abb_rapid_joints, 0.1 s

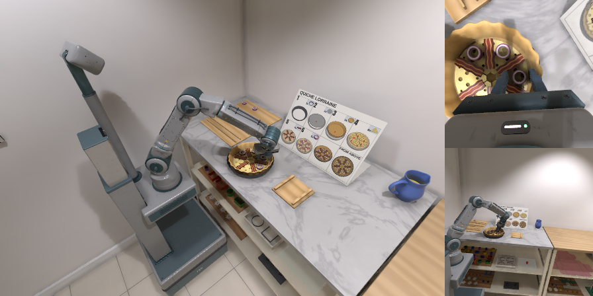R joints 38 30 -10 92 32 70 -123, 489 -297 32, 22 38 -90, 87 -49 0, 46. Torso joints 377. Base. Camera -109 -882 820, 40 64 -65, 80 -60 -10
MoveAbsJ [37.6,30.4,-10.5,92.1,32.3,69.8,-122.5], vmax, fine, tool0;
g_MoveTo 46.4;
Set_torso [376.7];
Set_base [0.0,0.0,0.0];

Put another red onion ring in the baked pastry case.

MoveAbsJ [37.6,30.3,-10.5,92.1,32.3,69.8,-122.5], vmax, fine, tool0;
g_MoveTo 47.4;
Set_base [0.1,0.0,0.0];
